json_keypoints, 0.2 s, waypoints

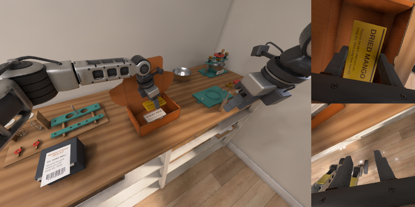R 373 -244 246, 25 14 -96, 27 -96 -7, 41. L 538 10 115, 14 -22 -97, -85 -53 0, 55. Base. Head 0 42. Camera 124 0 483, 74 0 -67, 0 -100 0
{"right": {"points": [342.4, -260.9, 361.3, 364.4, -215.4, 248.3, 380.8, -273.5, 244.3]}, "left": {"points": [522.0, 36.3, 231.2, 506.4, -9.6, 115.2, 570.4, 29.9, 115.3]}, "base": [0.0, 0.0, 0.000], "head": [0.001, 0.735]}

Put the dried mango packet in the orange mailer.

{"right": {"points": [342.3, -260.7, 361.4, 364.3, -215.3, 248.4, 380.7, -273.4, 244.4]}, "left": {"points": [521.0, 36.3, 200.2, 506.0, -9.2, 84.2, 568.7, 29.6, 84.3]}}
